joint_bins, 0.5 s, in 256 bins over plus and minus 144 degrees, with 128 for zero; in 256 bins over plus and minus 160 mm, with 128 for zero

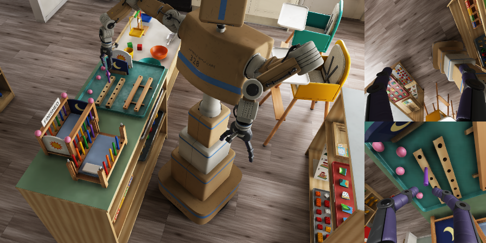R joints 49 95 -87 79 -43 12 -11, 219 -674 159, 17 0 -98, 0 100 0, 25, tips 0 -21 146, 0 21 146. L joints -18 147 15 120 -48 37 -118, 324 373 416, 0 0 -100, 0 -100 0, 126, tips 0 75 146, 0 -74 147. Torso joints 657. Base. Camera 1036 700 1439, -49 -43 -76, -69 72 4

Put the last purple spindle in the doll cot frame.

125 124 125 124 135 129 129 32 128 131 128 128 125 128 128 128 128 128 128 128 128 255 128 128 128 128 128 128 128 128 128 128
